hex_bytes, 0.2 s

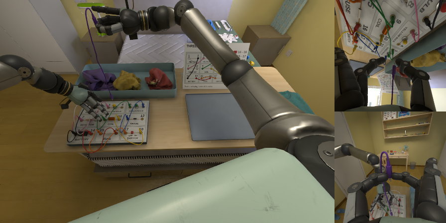R -241 188 496, -97 -1 -25, -25 0 97, 5, tips 0 -13 129, 23 87 142, 0 9 131, -23 82 143. L -340 510 419, 44 86 25, -49 0 87, 23, tips 0 21 145, 23 -101 131, 0 -19 146, -23 -101 131. Base. Head -19 54. Camera 685, 0 81 58, 100 0 0

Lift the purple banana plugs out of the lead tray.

7F7806800800800800FFF800800800800800800800800800800800800800800800800800800D01800800800800800800800800800800800800800800800800800
